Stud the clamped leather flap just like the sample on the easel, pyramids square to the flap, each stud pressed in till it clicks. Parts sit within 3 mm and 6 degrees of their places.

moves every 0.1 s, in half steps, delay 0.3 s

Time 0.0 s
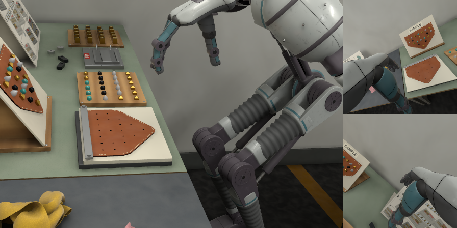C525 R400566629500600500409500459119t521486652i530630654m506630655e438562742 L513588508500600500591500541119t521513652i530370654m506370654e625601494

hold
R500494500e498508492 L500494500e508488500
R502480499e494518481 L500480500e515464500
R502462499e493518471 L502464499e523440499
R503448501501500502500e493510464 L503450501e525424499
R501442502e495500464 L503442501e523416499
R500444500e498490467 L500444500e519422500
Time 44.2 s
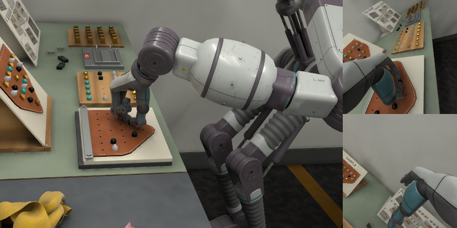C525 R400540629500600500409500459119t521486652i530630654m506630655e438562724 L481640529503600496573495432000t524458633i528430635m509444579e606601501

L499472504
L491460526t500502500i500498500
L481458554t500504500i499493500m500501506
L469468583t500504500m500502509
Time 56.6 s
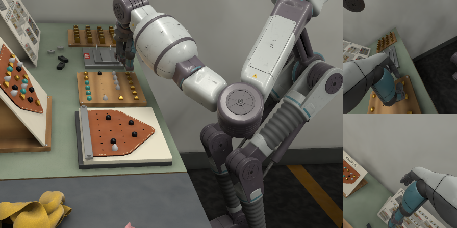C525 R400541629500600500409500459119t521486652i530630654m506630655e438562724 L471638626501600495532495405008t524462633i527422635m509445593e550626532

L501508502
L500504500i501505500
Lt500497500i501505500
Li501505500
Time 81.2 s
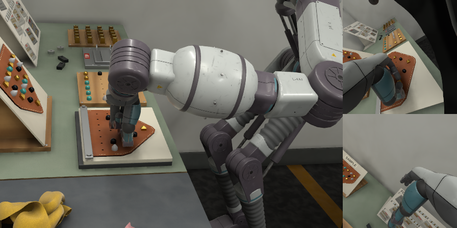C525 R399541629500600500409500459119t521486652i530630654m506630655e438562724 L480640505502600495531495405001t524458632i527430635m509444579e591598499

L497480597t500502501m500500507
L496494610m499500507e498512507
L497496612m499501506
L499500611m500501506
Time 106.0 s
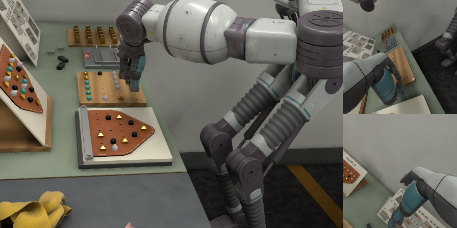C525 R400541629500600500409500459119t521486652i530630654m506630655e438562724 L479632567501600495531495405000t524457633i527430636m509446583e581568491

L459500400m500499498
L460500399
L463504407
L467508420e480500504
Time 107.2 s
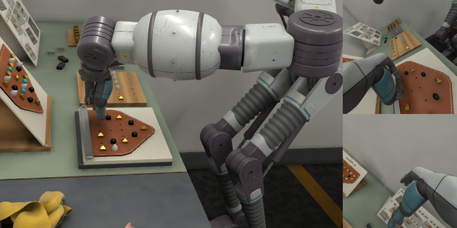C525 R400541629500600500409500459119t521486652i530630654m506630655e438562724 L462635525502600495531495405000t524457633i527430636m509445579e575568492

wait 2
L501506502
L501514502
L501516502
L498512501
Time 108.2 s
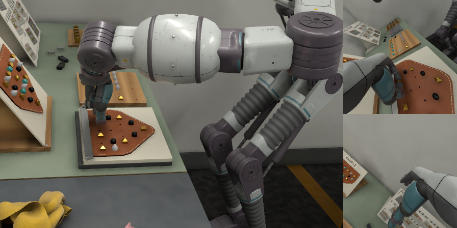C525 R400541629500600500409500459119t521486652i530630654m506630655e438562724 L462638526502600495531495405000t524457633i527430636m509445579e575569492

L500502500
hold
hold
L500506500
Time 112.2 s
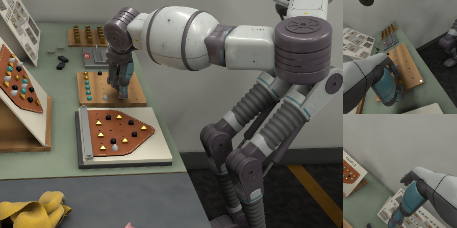C525 R400541629500600500409500459119t521486652i530630654m506630655e438562724 L472641574502600495531495405008t524462634i526422635m509445592e571573494

Lt499497500i500505500
Lt499497500i500505500
Lt500502500i500505500
Lt501499498i501502498
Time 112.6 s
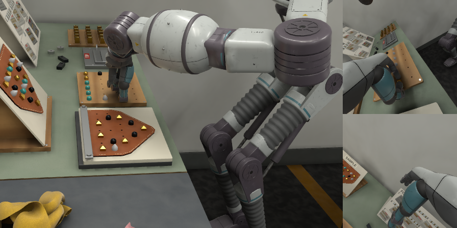C525 R400541629500600500409500459119t521486652i530630654m506630655e438562724 L472643574502600495531495405001t525457634i527427635m509445592e571573494

Lt501496497i501504497m500500497
Lt501493496i501505496m500501496
hold
L500498500t501493497i501506497m500500496
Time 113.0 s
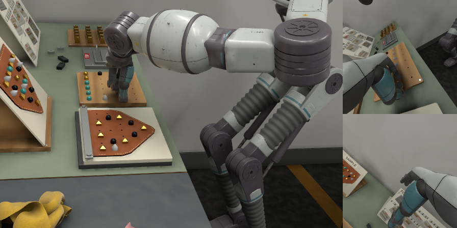C525 R400540629500600500409500459119t521486652i530630654m506630655e438562724 L472643574501600495531495405000t524458634i527430636m509445592e571573494

L500490500m500500496
L499478498m500500496
L493460483m500500496e501478496
L485446465e502470493
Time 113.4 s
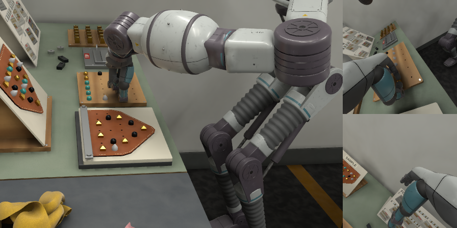C525 R400541629500600500409500459119t521486652i530630654m506630655e438562724 L472643574502600495531495405000t524457633i527429635m509446588e571573494

L474450437m500500496
L468466416
L460484399m500499497
L460496397
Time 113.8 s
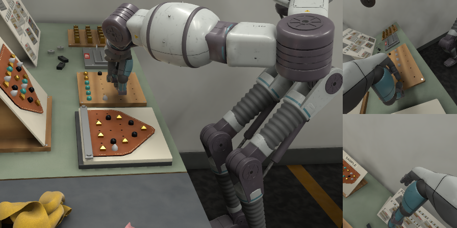C525 R400540629500600500409500459119t521486652i530630654m506630655e438562724 L470636571501600495531495405000t524457633i527429635m509446583e571570493

L463506407e488494502
L470510423
L480514450
L490518474
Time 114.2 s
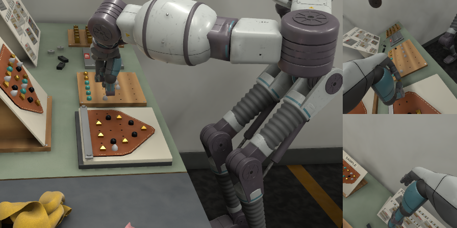C525 R400541629500600500409500459119t521486652i530630654m506630655e438562724 L463631553501600496531495405000t524457633i527429635m509445580e572568493

L496516493
hold
L500504500498500501500
hold
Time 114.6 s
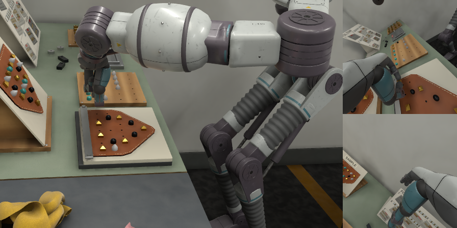C525 R400541629500600500409500459119t521486652i530630654m506630655e438562724 L459634542502600496531495405000t524457633i527429635m509445579e570568493

hold
hold
hold
L501508502
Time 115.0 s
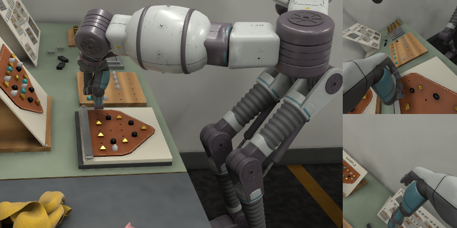C525 R400541629500600500409500459119t521486652i530630654m506630655e438562724 L459635541502600495531495405000t524457633i527429635m509445579e570569493

L503516501
L503518501
L500514500
L500510500
L500508500
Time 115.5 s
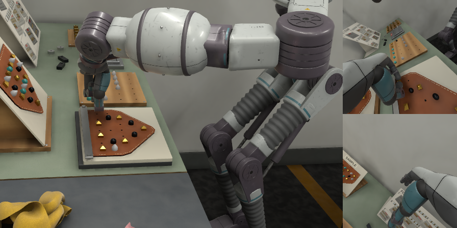C525 R400541629500600500409500459119t521486652i530630654m506630655e438562724 L459637541502600495531495405000t524457633i527429635m509445579e570569493

hold
hold
hold
L500506500
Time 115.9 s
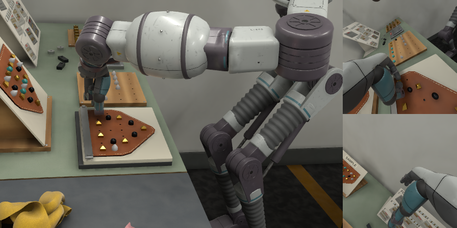C525 R400541629500600500409500459119t521486652i530630654m506630655e438562724 L459639541502600495531495405000t524457633i527429635m509445579e570571493

L500514500
L500520500
L500520500
L500522500
Lt501494498m500499499
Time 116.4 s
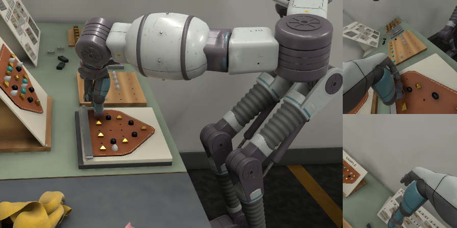C525 R400541629500600500409500459119t521486652i530630654m506630655e438562724 L459640541502600495531495405000t524457633i527429635m509445579e570571494

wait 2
L502506499t500496499i500503499
L502494499t500499500i500500501m500501501
L500486500t500501500i500499500
L501476502e501486497
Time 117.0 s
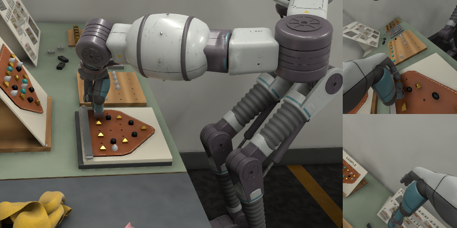C525 R400540629500600500409500459119t521486652i530630654m506630655e438562724 L459641541501600495531495405001t524458632i527430635m509444578e570572494

L501466518t500502500i500498499e495480497
L503460537t500505500i499494500m500501505
L502466566t500504500i499494500m500501508
L501478585t500502501m500501509
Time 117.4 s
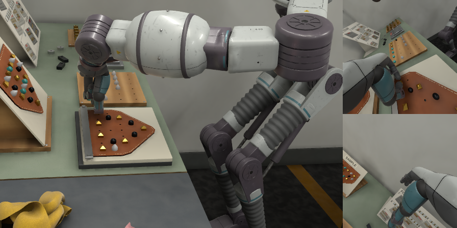C525 R400540629500600500409500459119t521486652i530630654m506630655e438562724 L459638542502600495531495405002t524459632i527429635m509445579e570571493

L502492600m499500508
L502502600e468504510
L502514587m500499504e471504509
L502522566502500499500i500499500
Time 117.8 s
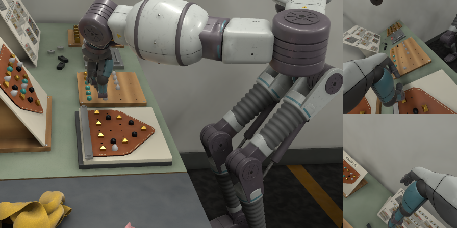C525 R400541629500600500409500459119t521486652i530630654m506630655e438562724 L459632555502600494531494405008t524462633i526423635m509446588e568568494

L504528539
L501524516
L501516502
L500508500
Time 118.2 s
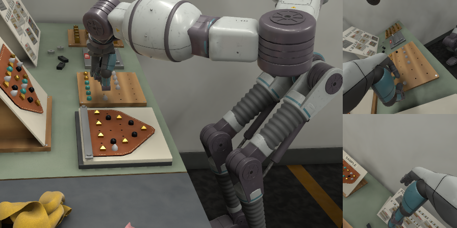C525 R400541629500600500409500459119t521486652i530630654m506630655e438562724 L460634570502600494531494405008t524462633i526422635m509446592e562570496

L500504500
hold
L500502500
hold
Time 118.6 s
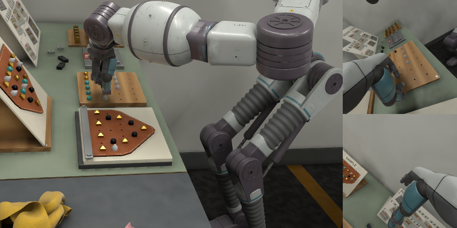C525 R400540629500600500409500459119t521486652i530630654m506630655e438562724 L460637572502600495531495405008t524462633i526422635m509445593e562572496

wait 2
L499512498
L501522497
L501526497
L499520498t500498500i500501500
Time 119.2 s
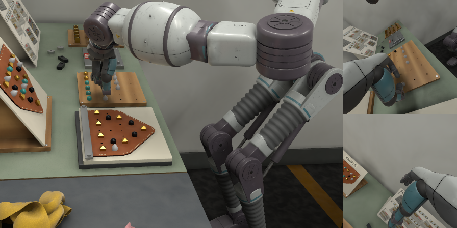C525 R400541629500600500409500459119t521486652i530630654m506630655e438562724 L460638572502600495531495405008t524462633i526422635m509445593e562572496

L498514501t500495500i500504501
L501508502
L500504500t500496500i500505500
Lt501501500i501506500
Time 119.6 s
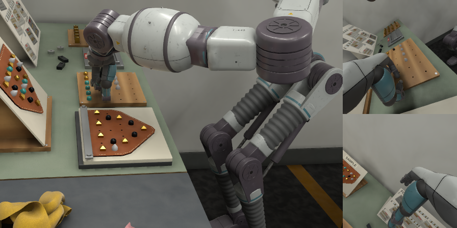C525 R400541629500600500409500459119t521486652i530630654m506630655e438562724 L460642572502600495531495405007t524461633i526422635m509445593e562574497

L500502500t501503500
Lt500503500i501505500
Lt500499499i500501499
Lt500495499i500502498m500500498
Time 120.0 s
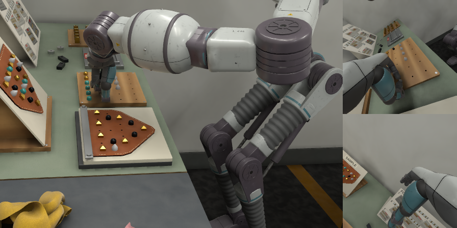C525 R400540629500600500409500459119t521486652i530630654m506630655e438562724 L460643572502600495531495405000t524458633i527428636m509445593e562574497

Lm500501496
L502496499i500503499
L500486500i501504499m500500496
L502470493t501496498i501505498m500500496
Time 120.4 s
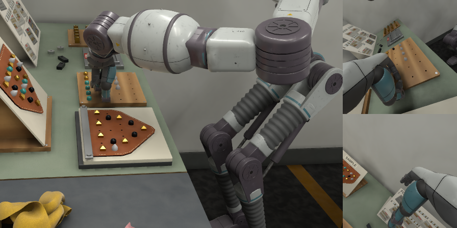C525 R400541629500600500409500459119t521486652i530630654m506630655e438562724 L460643572502600495531495405000t524458633i527430635m509445592e562574497

L507452481t500495498i501506498m500500496e514474490
L514448456t501494497i501506497m500500496e529468485
L522454428t500493497i501507497m500500496e547472481
L530472407t501492497e559478480
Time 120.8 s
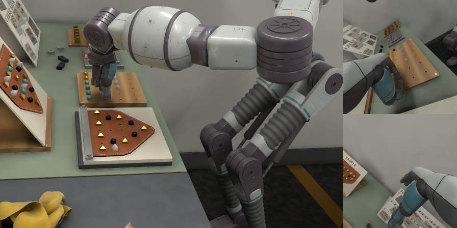C525 R399541629500600500409500459119t521486652i530630654m506630655e438562724 L460640571502600495531495405000t524458633i527430636m509446587e562574496

L531488398500500500500i502508496m500499497e561482481
L533498396t501491496m500499497
L531500398
L533500398
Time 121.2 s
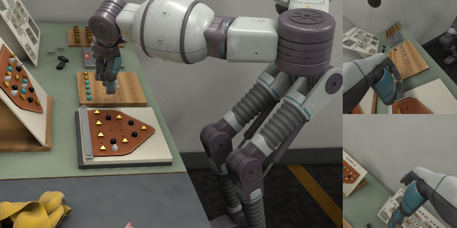C525 R400541629500600500409500459119t521486652i530630654m506630655e438562724 L465632557502600495531495405000t524457634i527431636m509446582e570568493

L531500398e548488492
L531504403e542486493
L526508416e534492496
L520514442e520498498
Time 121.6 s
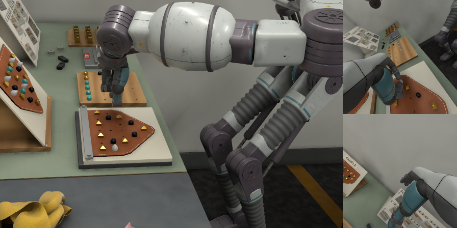C525 R400541629500600500409500459119t521486652i530630654m506630655e438562724 L472632536501600495531495405000t524457634i528430636m509445580e582566490

L511518467
L502516487
L499512498
hold
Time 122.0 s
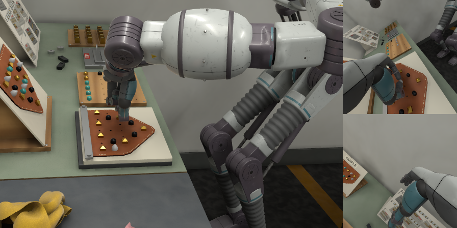C525 R400541629500600500409500459119t521486652i530630654m506630655e438562724 L476633522501600496531495405000t524457634i528430636m509445580e590565489

L501502502
L500502500
hold
hold
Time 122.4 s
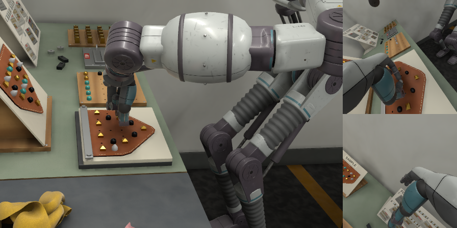C525 R400541629500600500409500459119t521486652i530630654m506630655e438562724 L477635520502600495531495405000t524457634i528430636m509445580e590565489

hold
L498508501
L498514501
L498516501
L499512498
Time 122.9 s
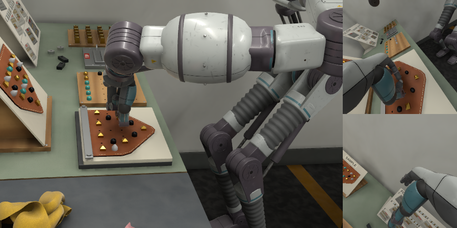C525 R400541629500600500409500459119t521486652i530630654m506630655e438562724 L477636520502600495531495405000t524457634i528430636m509445580e589565489

L499508498
L500506500
L500504500
hold
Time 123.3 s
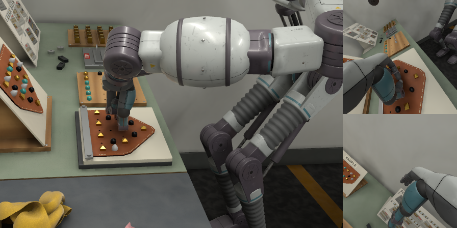C525 R400541629500600500409500459119t521486652i530630654m506630655e438562724 L476638521502600495531495405000t524457634i528430636m509445580e589566490

hold
hold
L500508500
L500514500
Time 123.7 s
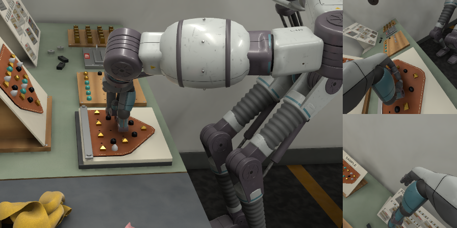C525 R400541629500600500409500459119t521486652i530630654m506630655e438562724 L476639521502600495531495405000t524457634i528430636m509445580e589567490

L500520500
L500522500
L499522498
hold
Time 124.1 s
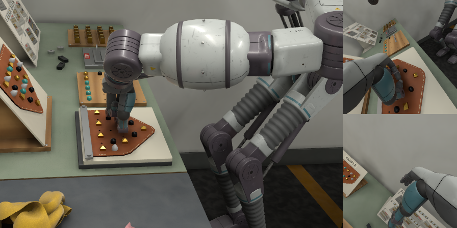C525 R400540629500600500409500459119t521486652i530630654m506630655e438562724 L476640521502600495531495405000t524458634i528431636m509445580e589567490

hold
L501508497t500495498i500504498
L501496497t500500501i500501500
L499486498t500501500i500499500
L499474503
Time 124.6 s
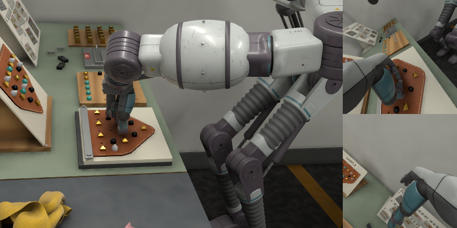C525 R400540629500600500409500459119t521486652i530630654m506630655e438562724 L476641521502600495531495405000t524458633i528431635m509445580e588568490

L491464519500506500500t500502500i500499500e489486499
L481460541500514500500t500504500i499494500m500501504e467488502
L464466568500524500500t500504500i498492500m500500507e439496506
L453480586500532500500m500500507e418506513
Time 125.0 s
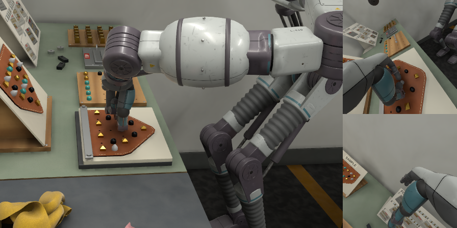C525 R399541629500600500409500459119t521486652i530630654m506630655e438562724 L476637521502600495531495405001t524459633i528430635m509445580e589567490

L446492596500534500500t501500500m500500508e403512519
L447498598500534500500m500500506e405518525
L449500599500534500500t500499500m499500505e401518531
L451500599500536500500e400514535
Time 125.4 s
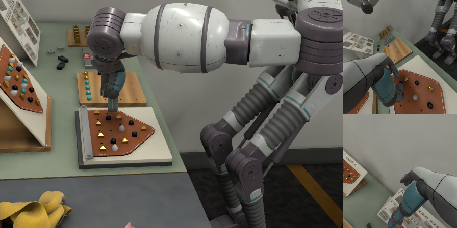C525 R400541629500600500409500459119t521486652i530630654m506630655e438562724 L469632534500600495514495401009t524463633i526423635m509445586e579566491

L449500598500536500500e397510540
L448506596500534500500m500500501e398510544
L455514583500534500500
L466522565500532500500
